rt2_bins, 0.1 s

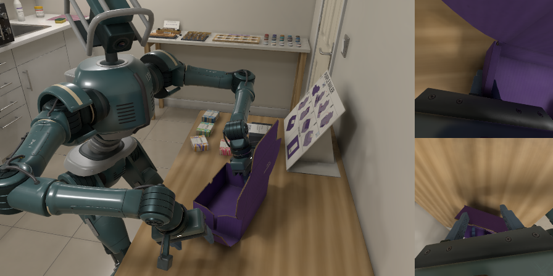R 516 -269 102, 7 49 -87, -82 -46 -33, 71. L 506 96 19, 33 0 -94, 5 -100 1, 9. Base. Camera 822 -729 706, -44 74 -50, 86 52 1

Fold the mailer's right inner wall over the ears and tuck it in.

0 127 136 133 135 117 137 92 128 128 128 128 128 128 255 128 128 128
